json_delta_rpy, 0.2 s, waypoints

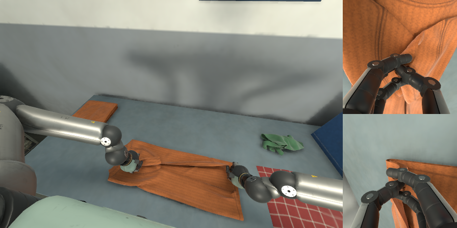R 431 -245 39, 57 0 -82, -82 0 -57, 0, tips 0 0 142, 23 -13 140, 0 13 149, -23 -9 140. L 352 253 49, 25 -1 -97, 97 2 25, 0, tips 0 1 140, 23 11 140, 0 -13 150, -23 14 139. Base. Head 12 45. Camera 133 17 693, 69 15 -71, 21 -98 0

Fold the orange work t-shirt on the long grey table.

{"right": {"position": {"x": 0.3, "y": 0.9, "z": -0.7}, "rotation": {"roll": 0.1, "pitch": -0.1, "yaw": 0.0}, "thumb": {"thumb_x": 0.0, "thumb_y": 18.7, "thumb_z": -13.1}, "index": {"index_x": 0.0, "index_y": -0.8, "index_z": -1.0}, "middle": {"middle_x": 0.0, "middle_y": -25.5, "middle_z": -11.3}, "ring": {"ring_x": 0.0, "ring_y": -0.8, "ring_z": -0.9}}, "left": {"position": {"x": -0.8, "y": 1.0, "z": -2.3}, "thumb": {"thumb_x": 0.0, "thumb_y": -16.9, "thumb_z": -11.1}, "index": {"index_x": 0.0, "index_y": 0.2, "index_z": 0.0}, "middle": {"middle_x": 0.0, "middle_y": 25.7, "middle_z": -11.9}, "ring": {"ring_x": 0.0, "ring_y": 1.9, "ring_z": -1.1}}, "base": {"forward": 0.5, "left": 0.3, "turn_left": 0.0}}
